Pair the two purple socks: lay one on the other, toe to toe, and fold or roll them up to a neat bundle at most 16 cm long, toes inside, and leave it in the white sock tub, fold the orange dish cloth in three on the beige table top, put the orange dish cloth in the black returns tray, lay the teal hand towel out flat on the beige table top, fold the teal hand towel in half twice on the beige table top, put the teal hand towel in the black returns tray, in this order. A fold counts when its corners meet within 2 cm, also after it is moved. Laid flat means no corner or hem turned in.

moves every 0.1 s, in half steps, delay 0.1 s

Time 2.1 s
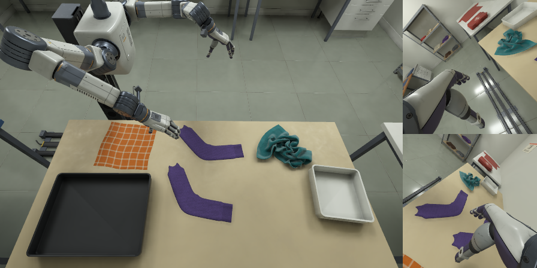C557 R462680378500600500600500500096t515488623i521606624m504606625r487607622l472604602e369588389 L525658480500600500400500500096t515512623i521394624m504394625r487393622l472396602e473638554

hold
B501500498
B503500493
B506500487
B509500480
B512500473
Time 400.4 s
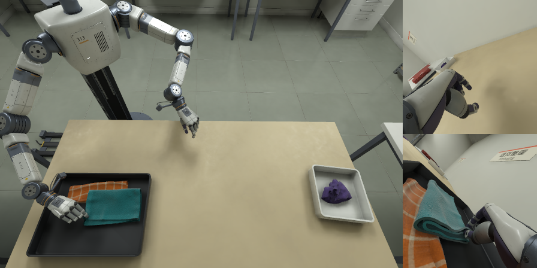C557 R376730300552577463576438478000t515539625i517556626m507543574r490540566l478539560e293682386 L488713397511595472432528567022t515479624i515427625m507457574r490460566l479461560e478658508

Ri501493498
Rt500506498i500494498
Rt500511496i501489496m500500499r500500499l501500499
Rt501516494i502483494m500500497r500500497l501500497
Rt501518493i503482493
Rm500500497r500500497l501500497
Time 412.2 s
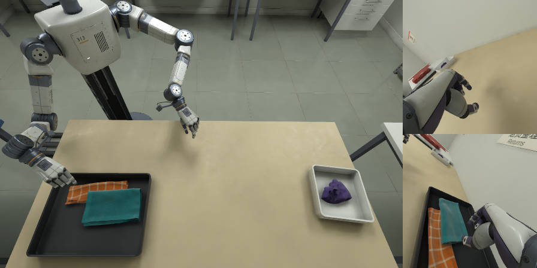C557 R368699331525594479582467453016t515525625i515568625m506544575r490540566l478539560e304707409 L488713396511595472432528567022t515479624i515427625m507457574r490460566l479461560e478658508

R507486551515512505500i500501500
R502496518
hold
hold
hold
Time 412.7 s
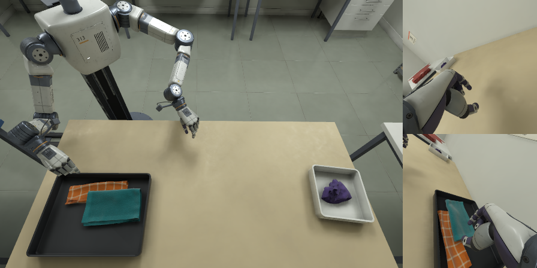C557 R369697340521597485579474445017t515524625i515569625m506544575r490540566l478539560e304708411 L488713397511595472432528567022t515479624i515427625m507457574r490460566l479461560e478658508

hold
hold
hold
hold
hold
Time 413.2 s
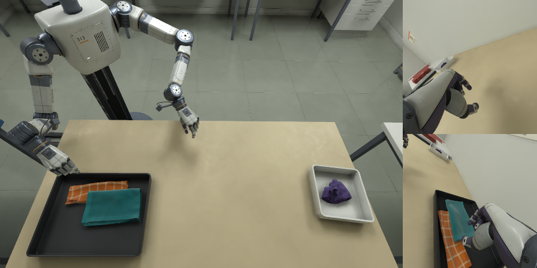C557 R369697340521597485579474445017t515524625i515569625m506544575r490540566l478539560e304708411 L488713397511595472432528567022t515479624i515427625m507457574r490460566l479461560e478658508

hold
hold
hold
hold
hold
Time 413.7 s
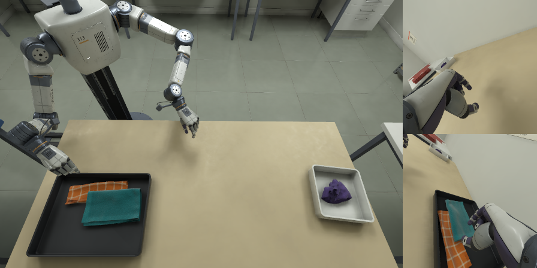C557 R369697340521597485579474445017t515524625i515569625m506544575r490540566l478539560e304708411 L488713397511595472432528567022t515479624i515427625m507457574r490460566l479461560e478658508

done
